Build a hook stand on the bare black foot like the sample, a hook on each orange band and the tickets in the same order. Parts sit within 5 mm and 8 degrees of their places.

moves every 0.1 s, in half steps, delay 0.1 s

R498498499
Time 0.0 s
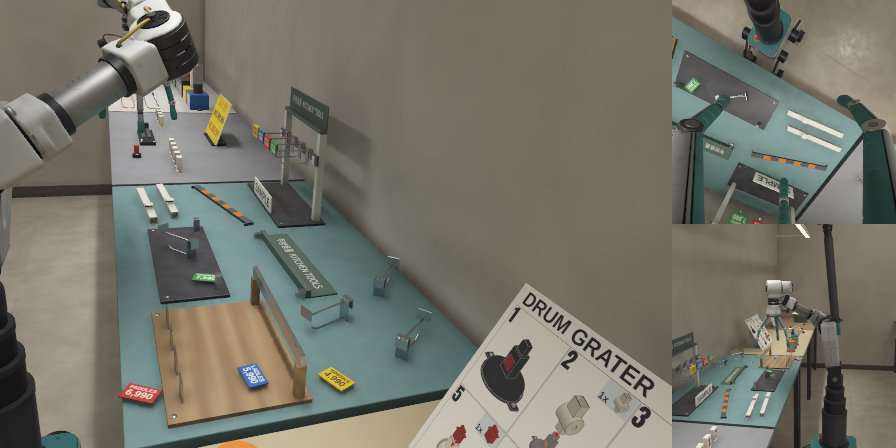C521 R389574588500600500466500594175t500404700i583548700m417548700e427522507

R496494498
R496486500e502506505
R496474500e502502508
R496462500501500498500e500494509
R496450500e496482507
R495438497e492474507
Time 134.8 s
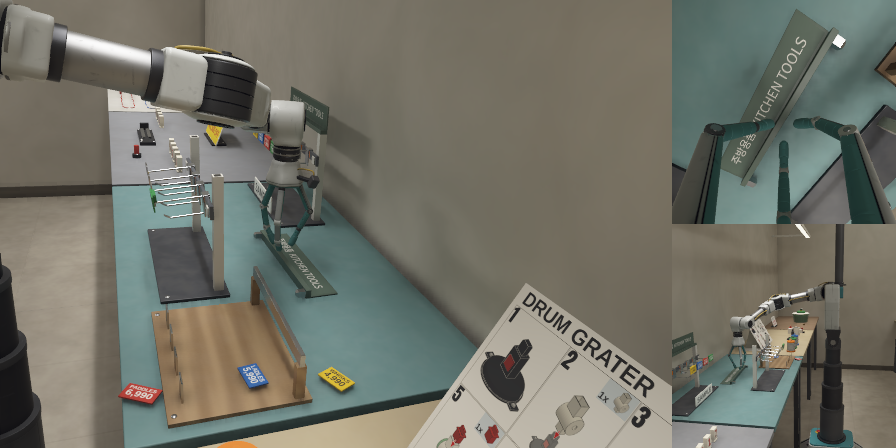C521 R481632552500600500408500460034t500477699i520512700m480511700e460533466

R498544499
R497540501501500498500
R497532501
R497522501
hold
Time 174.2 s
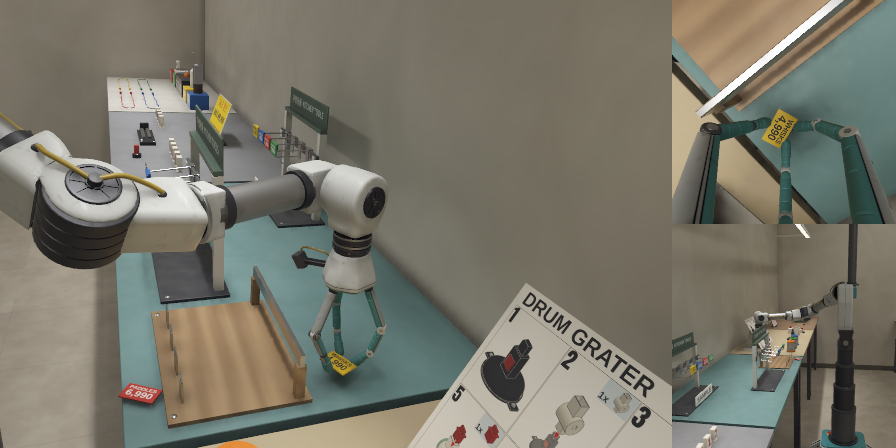C521 R516635448503600502571496570033t500472699i516513698m484513698e435559398

R468392578520520459500
R461382588525522454500
R456378592525522454500
R450378591525520459500
R445378588525518463500
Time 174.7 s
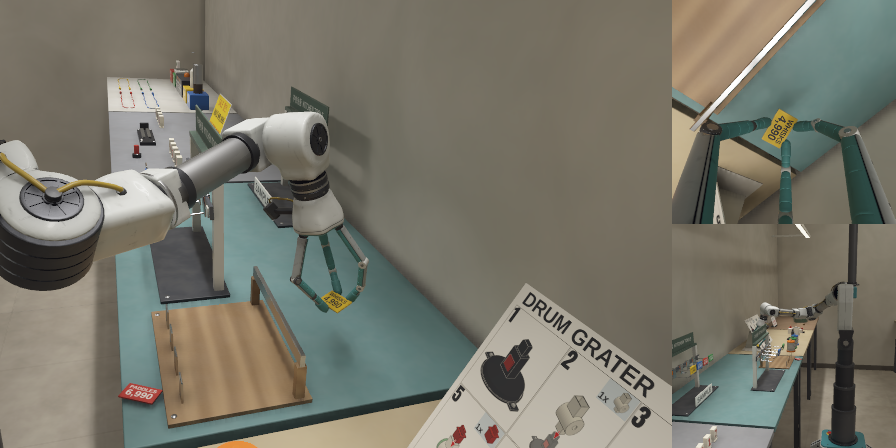C521 R511610466535593514574463556033t500472699i516513698m484513698e429561386

R439378583523516471500
R434380575520512477500
R435392565514510483500
R442410555511508488500
R456434539508506490500
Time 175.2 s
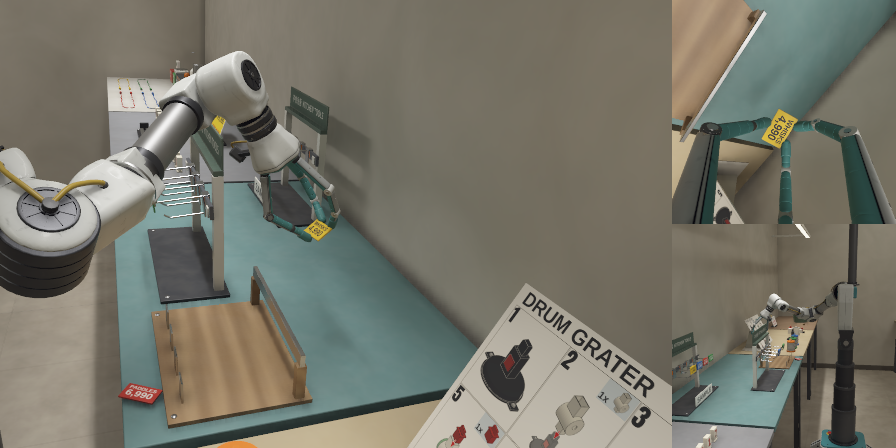C521 R501588481552582522571444543033t500472699i516513698m484513698e429562388

R469454527
R483474514
hold
hold
hold
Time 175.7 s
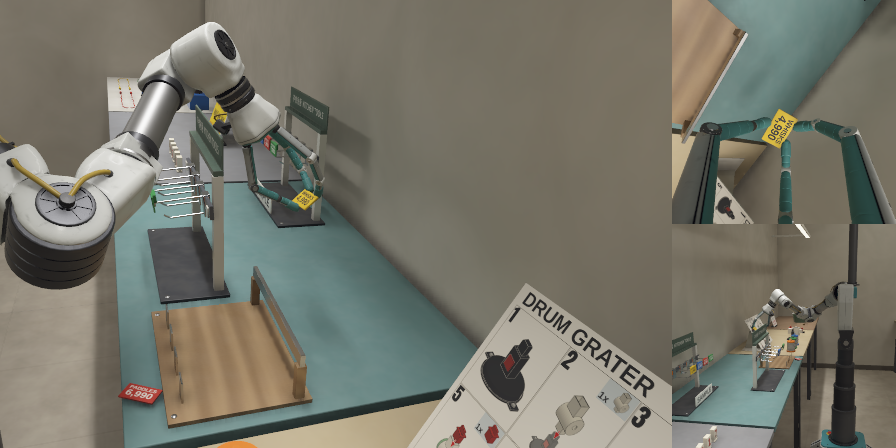C521 R496579487556579523569439539033t500472699i516513698m484513698e431562393

hold
Rt500513497i495492498m505491498 B495503500
R496498503 B485508500
Ri494493497m506493497 B474514499
R487492507501500498500 B464520499
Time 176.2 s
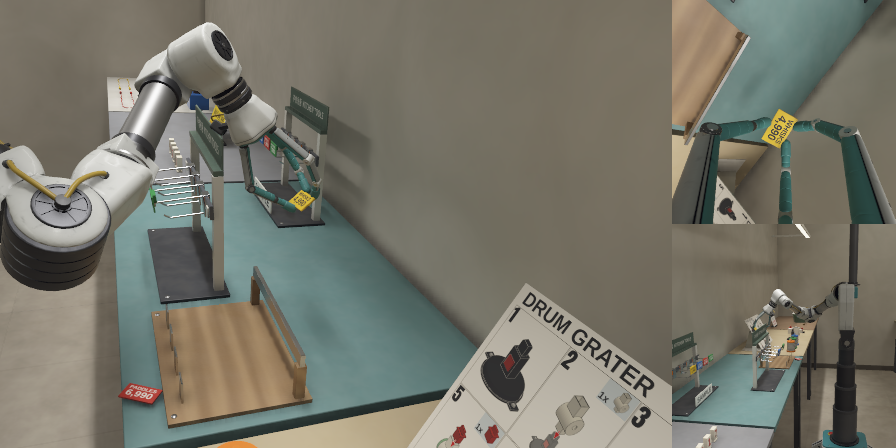C521 R491579486556580523570440539033t500472699i516513698m484513698e425562394

B455525499
B448529499
B443531498
R496498500i496492499m503492499 B440532498
B438532498
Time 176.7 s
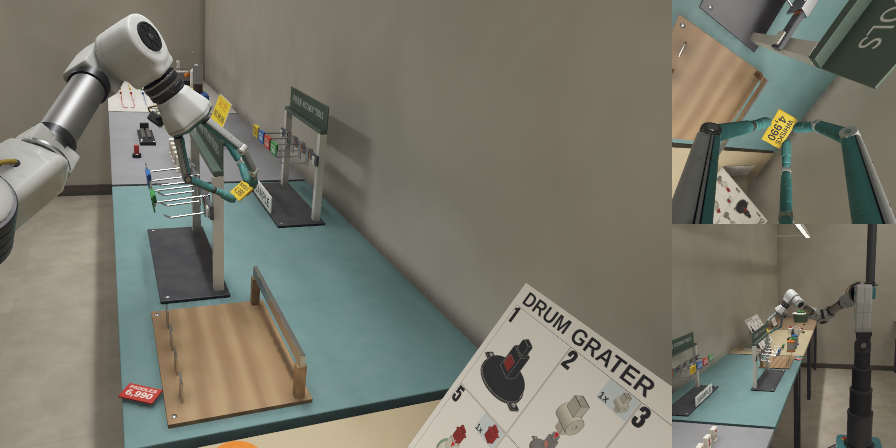C521 R464579490557579523570439538032t500472699i515513697m486513697e402563397

B439532499
B442531499
B448528499
B455525498
B463520498
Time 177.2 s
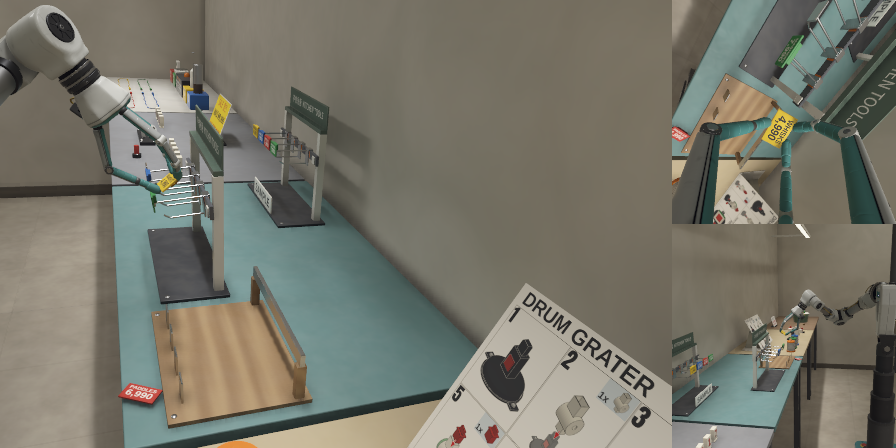C521 R428578494557579523570439538032t500472699i515513698m485513698e363563400

B473515499
Ri497491498m504492498 B484509500
hold
hold
Ri495493497m505493497
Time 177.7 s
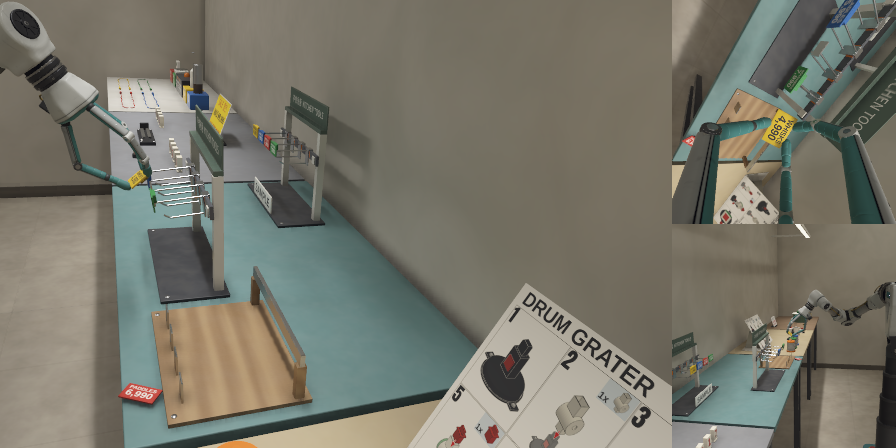C521 R420579495557579523570439538032t500472699i515513698m485513698e353563401

hold
hold
hold
hold
hold
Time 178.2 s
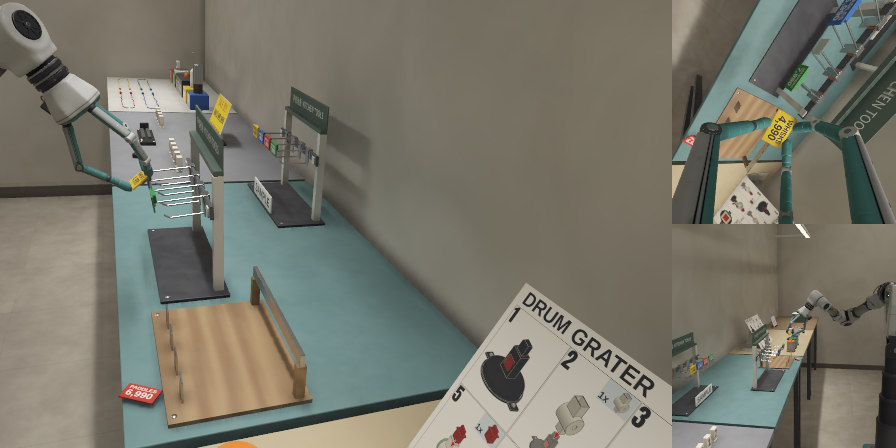C521 R420579494557579523570439538032t500472699i515513697m486513697e354563401

hold
hold
R493492512502502496500
R487488527506506494500
R475478555513510489500
R464468583520514484500
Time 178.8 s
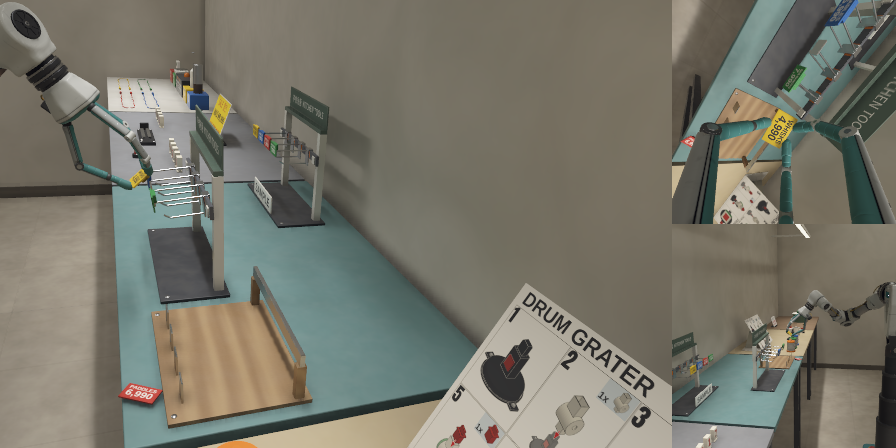C521 R419578497559578523569437535032t500472699i515513697m486513697e354564404

R451456610529520477500
R444446631536524472500
R438442646541524468500e492544623
R436442650542524469500e488538630
R436446650544520469500e481534626
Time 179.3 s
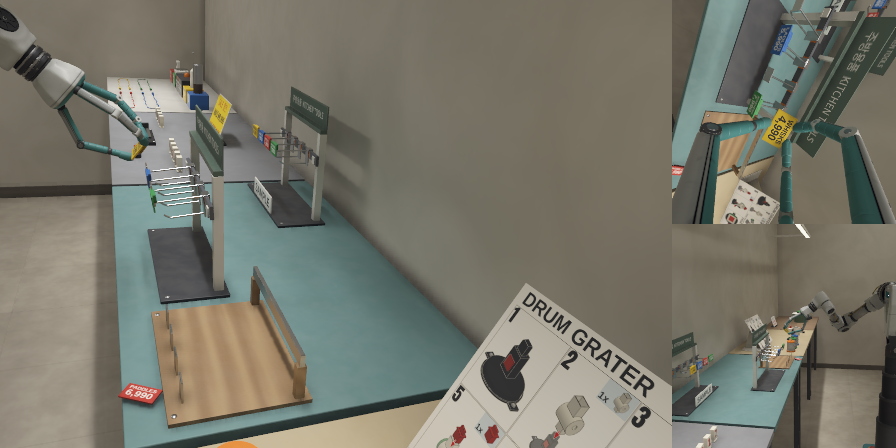C521 R412569518572563528562423513032t500472699i515513697m486513697e354571422

R439456644542518469500e473530620
R445484634535512469500e467530598
R448518620524506472500e465530572
R454566600512498474500e464534540
R460602581501494478500e464536516
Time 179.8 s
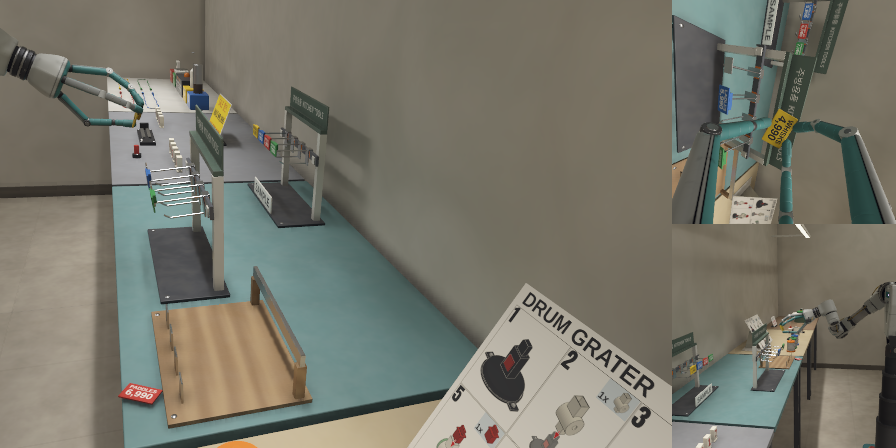C521 R400562549587536532543411483032t500472699i515513697m486513697e347579448

R468618562493492480500e467534502
R474614552491492484500e472528501
R480590537491494488500e481518501
R487562525492496493500
R491532513
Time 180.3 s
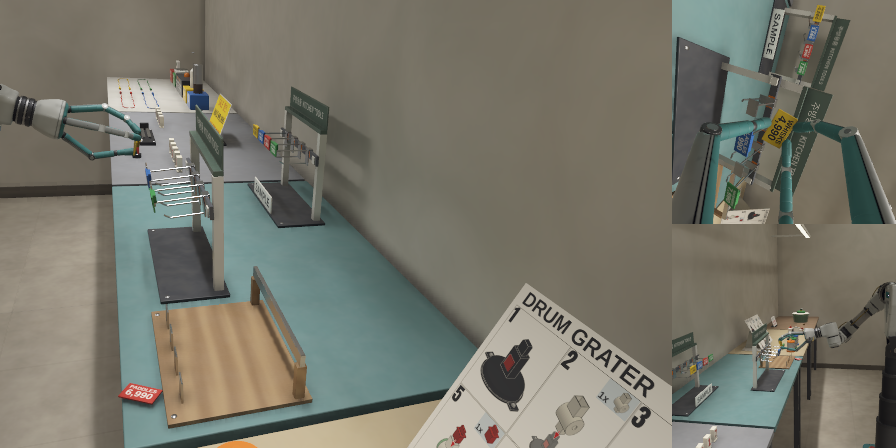C521 R395582560590527535533406488032t500472699i515513697m486513697e342584449

R494514506498498499500
hold
hold
hold
R503502504
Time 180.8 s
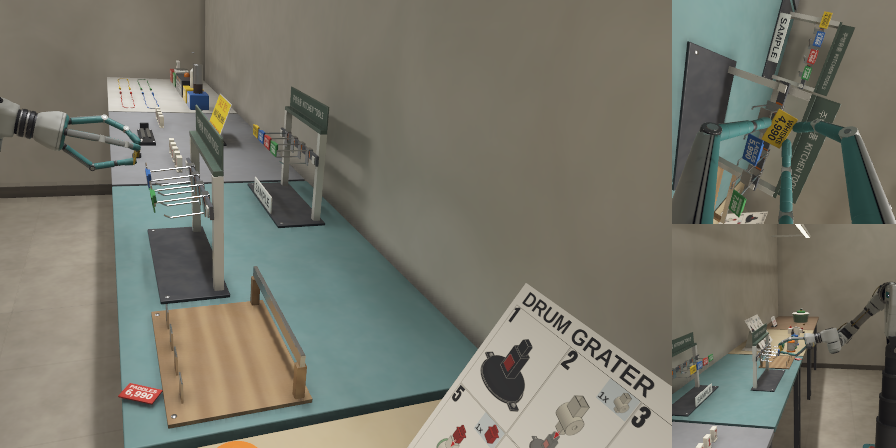C521 R395586562590526535532406490032t500472699i515513697m486513697e341585449

R507508504499498502500
R514518508
R520522509498498504500
R522520510498498504500
R519514511
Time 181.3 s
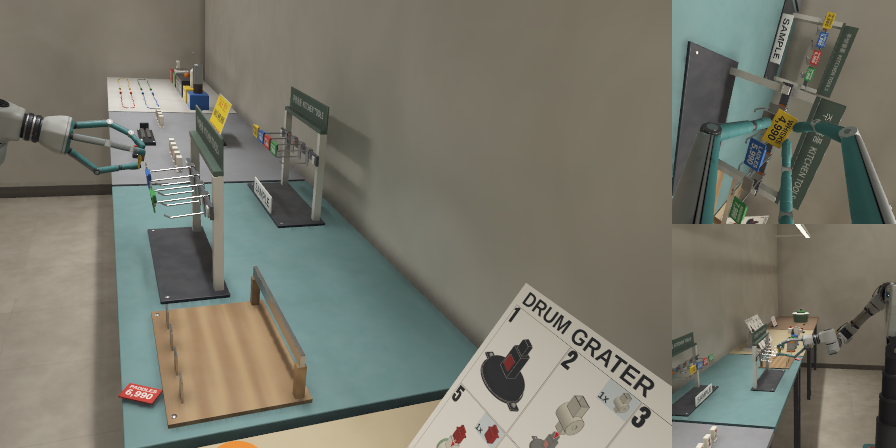C521 R397589563589528536533406491032t500472699i515513697m486513697e341585449

R512510507501498498500
R504510505
R498512504502500492500
R495514504502500492500
R494512503501500489500
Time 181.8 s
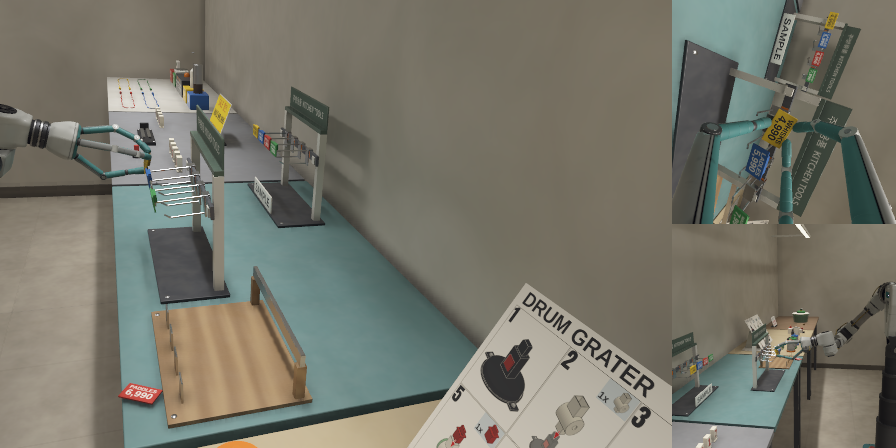C521 R400592564589526537532406491032t500472699i515513697m486513697e341585449

R494508503500498488500
R494508503495498484500e505496498
R494508503491498479500
R494510503486498472500
R495512502486498467500
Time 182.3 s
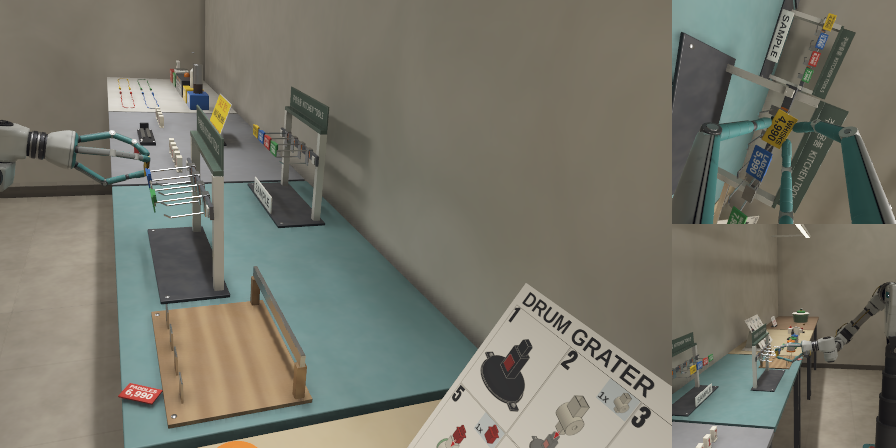C521 R399594564592516537519402494032t500472699i514513697m486513697e341585449

R495514502489498466500
R497516501495498468500
R497516501498498474500
R497512501501500482500
R496508503501500489500
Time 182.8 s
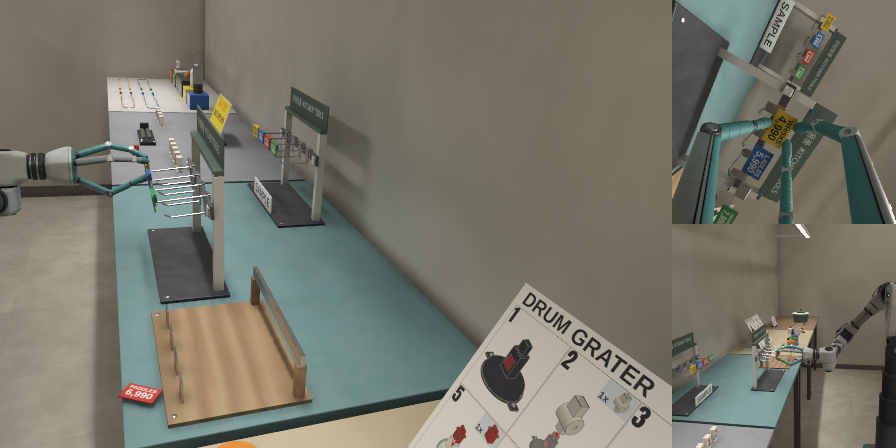C521 R399596564593498537499400499032t500472699i515513697m486513697e340585449

hold
hold
hold
R497498501
hold
hold
R500500500
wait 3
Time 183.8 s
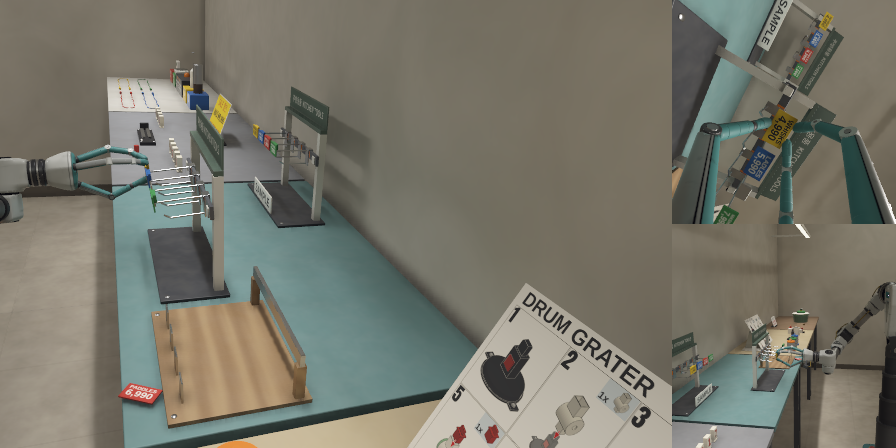C521 R399597564593496537496400498032t500472699i515513697m486513697e340586450

Rt500509498i496494499m503494499
Rt500503500i499498500m501498500
Rt500499500i501500500m499500500
Rt500499500i501500500m499500500
Rt500498500i501500500m498500500
Rt500498500i502501500m498501500
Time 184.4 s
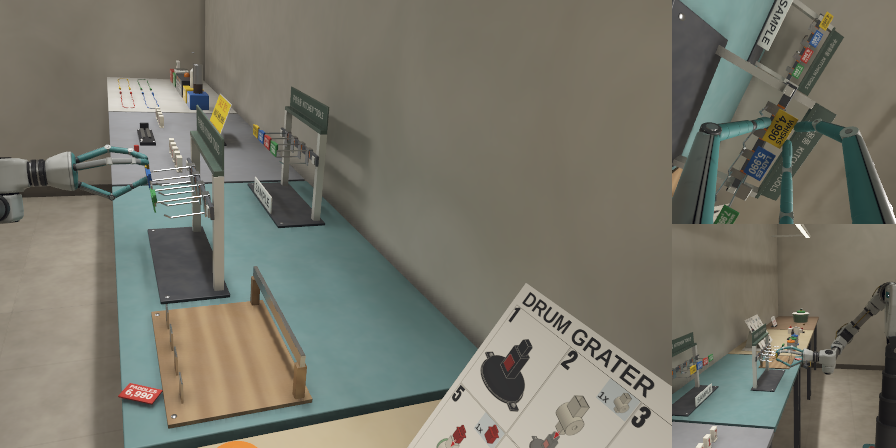C521 R399597564593496537496400498035t500470700i516515698m485515697e340586450

Rt500495500i508503500m492503500
Rt500496500i512503501m488503501
Rt500499500m490501502
Ri505500502
R495496502t500498500i504501501m495501501
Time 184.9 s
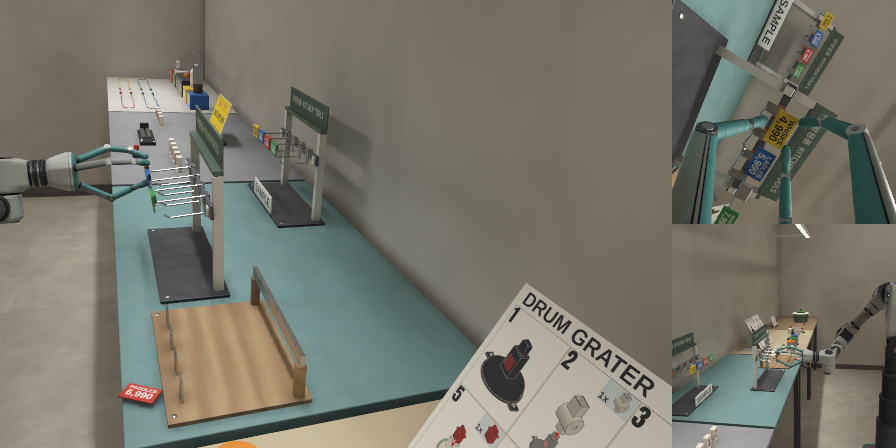C521 R399597564593496537497400498053t500466700i527518698m473517699e340586450

R481498497t500496500i504501500
R468498487i503501500m496501500e498504487
R456502469502500505500e495510468
R454504447505500512500e496512445
R468510421512498525500e497512414
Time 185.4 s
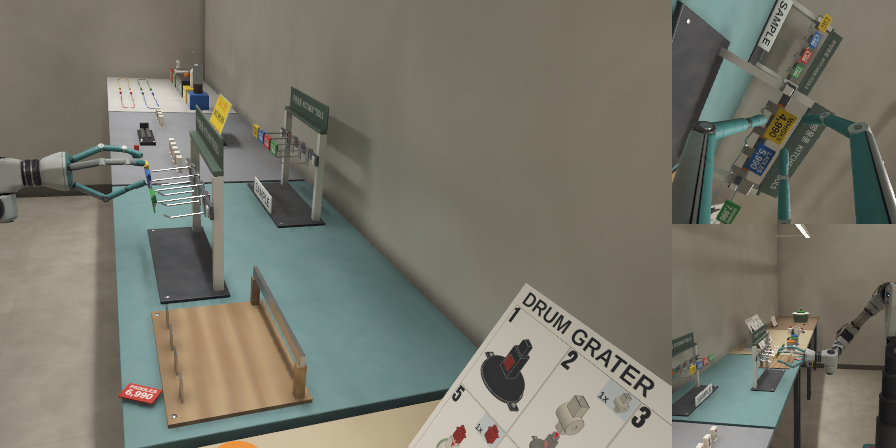C521 R394597561593497537498400498061t500463700i532519699m468518699e339587445

R487510395516500536500e499506385
R504512368524500547500e500498359
R512514349526504556500e496488338
R513518339528506561500e491478329
R515516335527510563500e484464329
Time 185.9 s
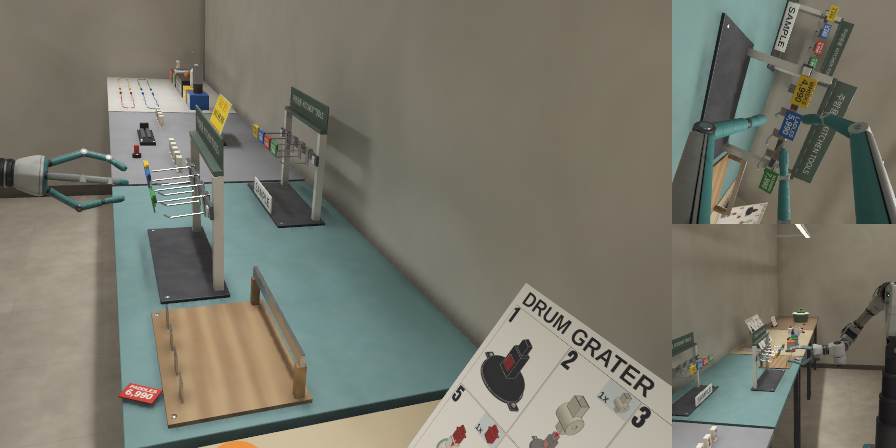C521 R393601541591517538523404486062t500463700i532519699m468518699e339587424

R514518337529514564500e480452334
R517516340530518562500e478438340
R523516351533524561500e477432355
R531514360537530561500e476428368
R541512376543540563500e477432392
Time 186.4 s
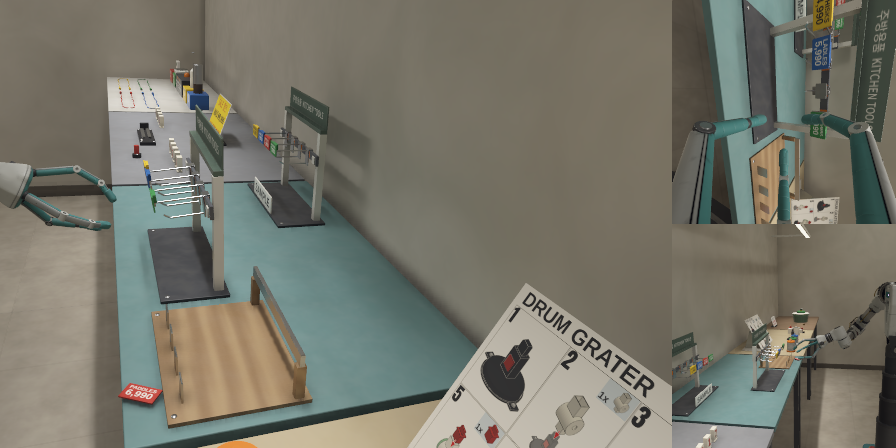C521 R397608504578550537562432461062t500463700i532519699m468518699e334575385

R550510388549548564500e478436411
R556510398552556563500e482440429
R561512401550560562500e488442439
R565516399544560561500e494440449
R569522392535560560500e502438455
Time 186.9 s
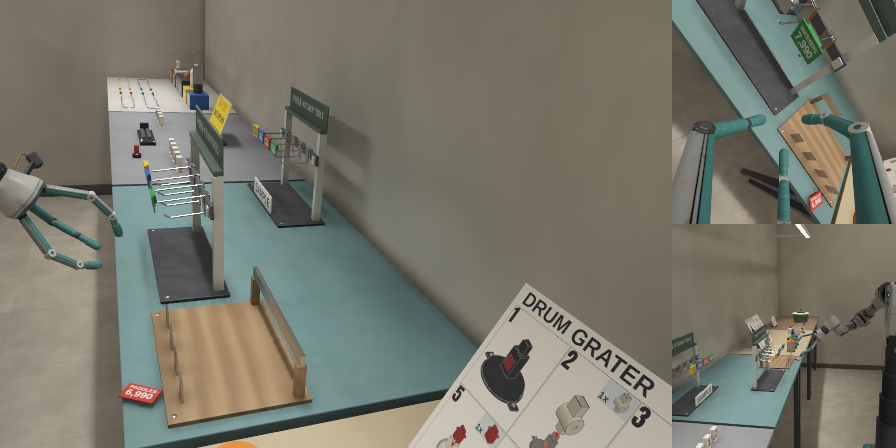C521 R406612483565568534563477426062t500463700i532519699m468518699e331565372

R574528381524554561500
R579536372515550563500
R584540368508548564500
R586544365502548563500
R585544366499548561500
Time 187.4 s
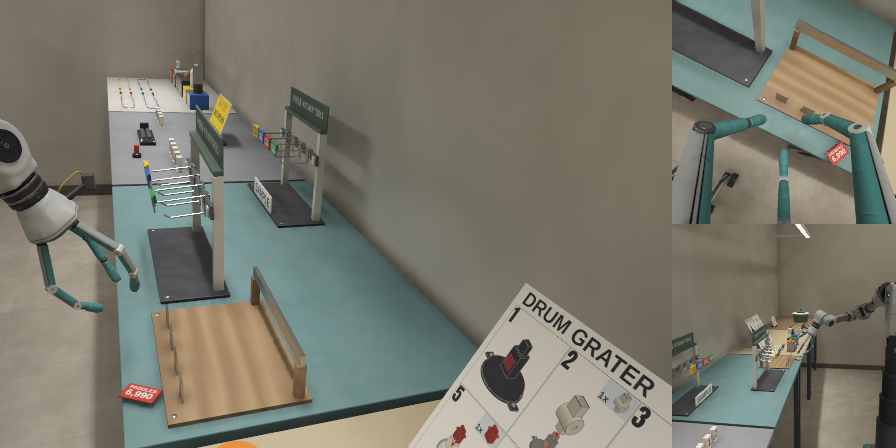C521 R422621454539589525527515405062t500463700i532519699m467518699e335553367

R581546369495546559500
R572540382493542553500
R560536399491538545500
R543526426492528532500
R528516449493520521500
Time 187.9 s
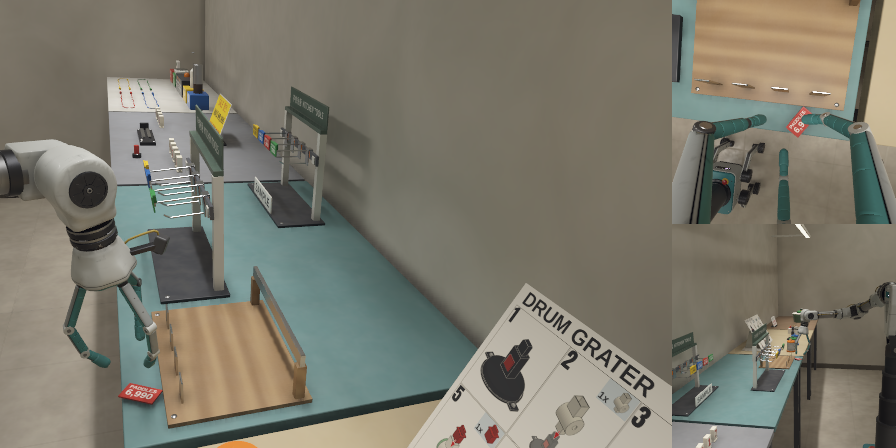C521 R436631428508599515491515402062t500463700i532519699m467518699e347553381

R513506473494510511500
hold
hold
hold
hold
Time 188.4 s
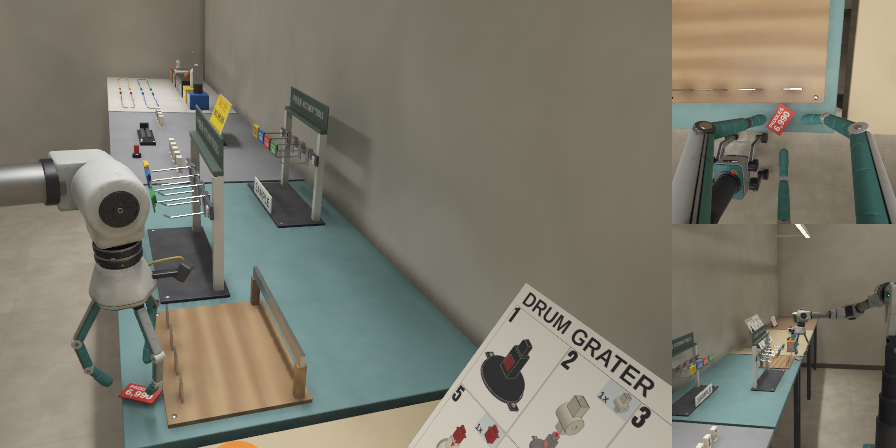C521 R439633423502599512483512402062t500463700i532519699m467518699e350553384

R497504505493504501500
R498510508486506501500e514502524
R499522511480508503500e519506536
R500528509480508503500
R496538507
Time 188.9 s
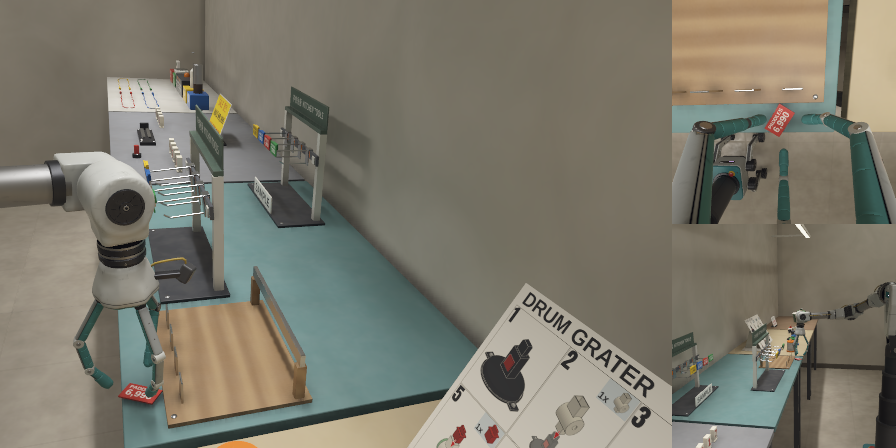C521 R439634424501600506481506402062t500463700i532519699m467518699e351554387

R496538503491502500500
R497534501
R497526501498500499500
hold
hold
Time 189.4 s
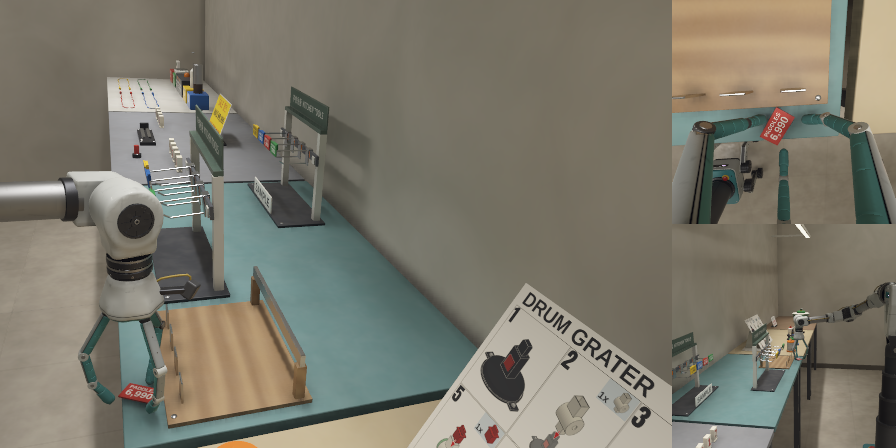C521 R439642424501600499479499402062t500463700i532519699m467518699e353557392

hold
Rt500503500i498499500m502499500
Rt500509500i493496500m507496500
Rt500512500i490494500m510494500
Rt500512500i490494500m510494500
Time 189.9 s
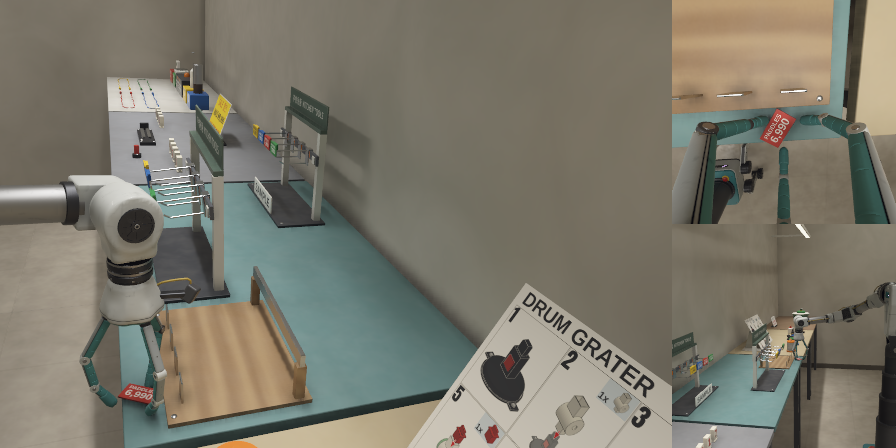C521 R439643424501600499479499402047t500471700i526515700m474515699e353557392

Rt500501499i499499499m501500499
Rt500505498i496496498m504496498
Rt500509497i491493497m509493497
Rt500511497i489492497m511492497
Rt500514497i491491497m509491497
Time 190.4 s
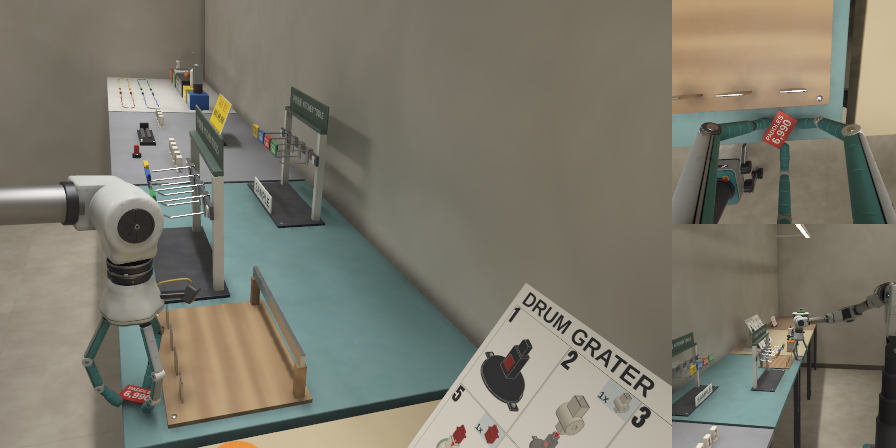C521 R439643424501600499479499402038t500472699i520514698m480514698e353557392

Ri496491498m504491498
Rt500513497i499491499m501490499
Ri499490499
hold
hold
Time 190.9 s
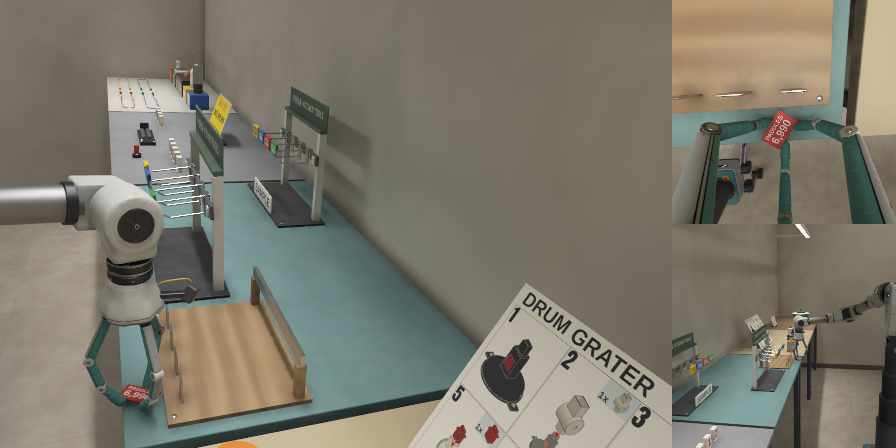C521 R439643424501600499479499402035t500472699i518513698m482513698e353557392

Ri500490499m501490499
hold
Rm500489499
Ri492493497m508493497
R496496503
hold
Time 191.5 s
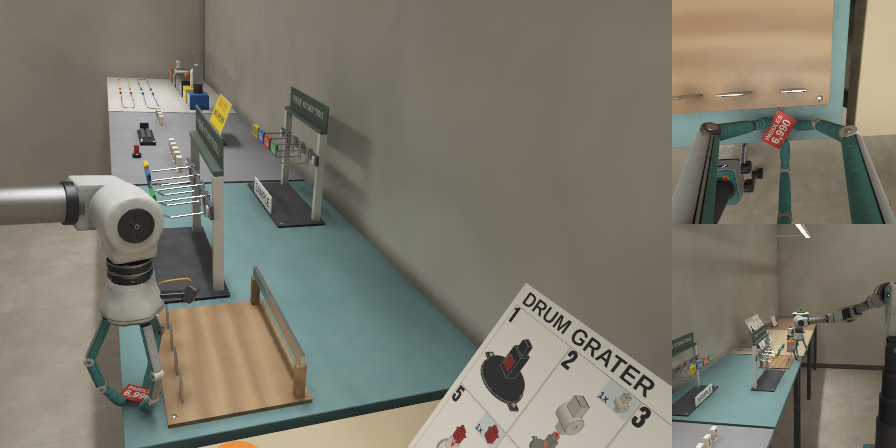C521 R439643424501600499479499402032t500472699i515513698m485513698e353557392

Ri497492498m503492498
Ri496493498m504493498
hold
R496492500
R496482500
R499462502501496498500
R502440505502490496500
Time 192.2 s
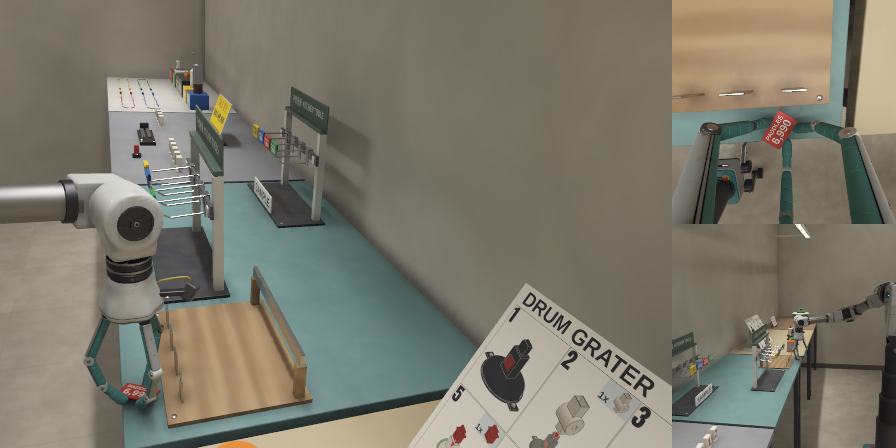C521 R439641424501600499479499402031t500472699i513513697m486513697e353556391

R509418512501478494500
R519402520501462489500
R529384530501444485500e512456486
R537368536503428479500e514448483
R542354539500418475500
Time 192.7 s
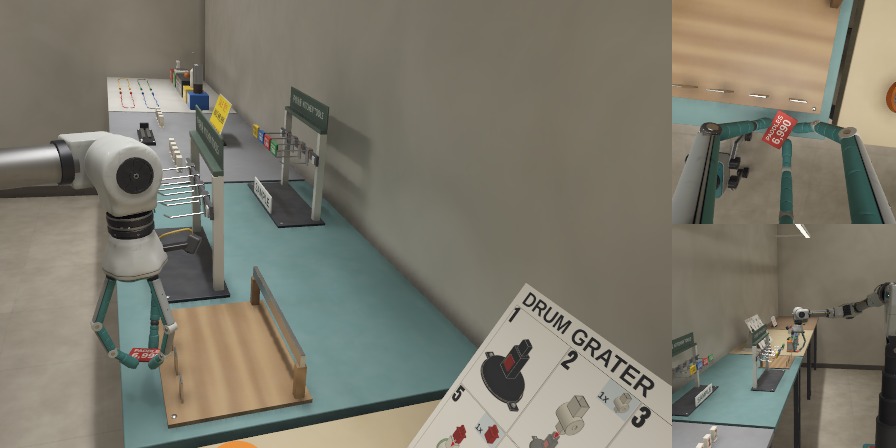C521 R443624427507600501502501400031t500472699i513513697m486513697e353552388

R545348543498412471500
R547346544494410469500
R547346547490410469500
R548344545486412467500
R548344545484412466500e523444513
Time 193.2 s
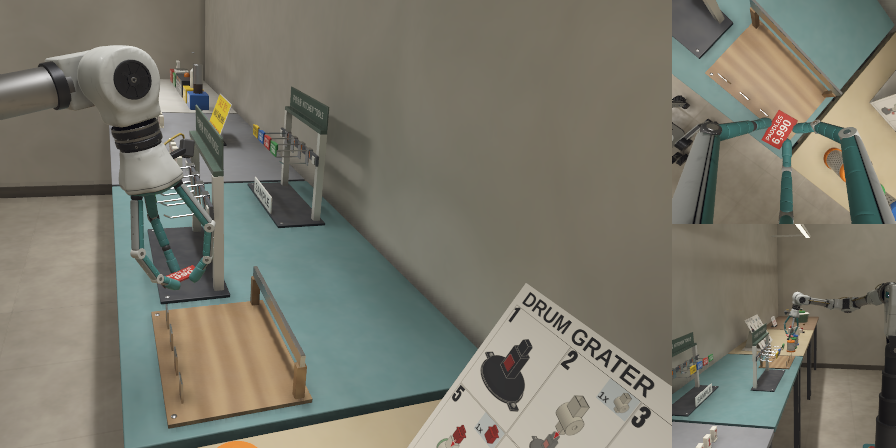C521 R454594436525597508560492420031t500472699i513513697m486513697e357541386

R546348546481412464500e523442513
R540354547479414463500
R527376551475414463500
R509402558474412465500
R484440567471410466500
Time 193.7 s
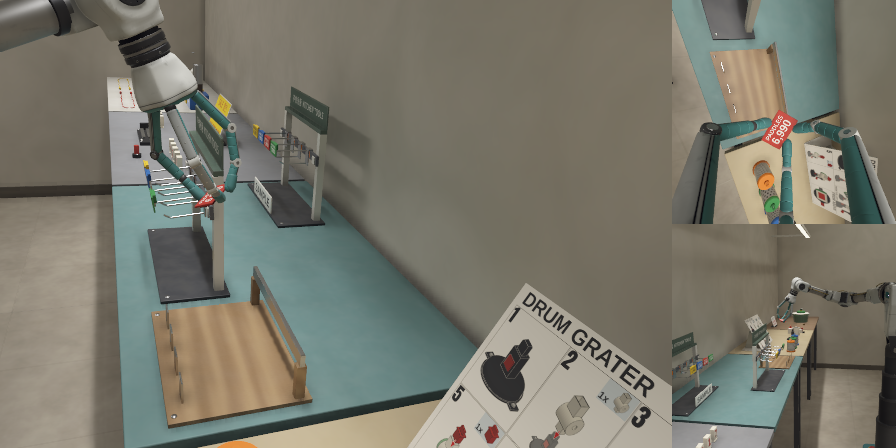C521 R464565446541590515589464471031t500472699i513513697m486513697e361530389

R459476571469408465500
R438504575469408465500
R425522578467408464500e469514453
R421530582466408463500
R420532584464408462500
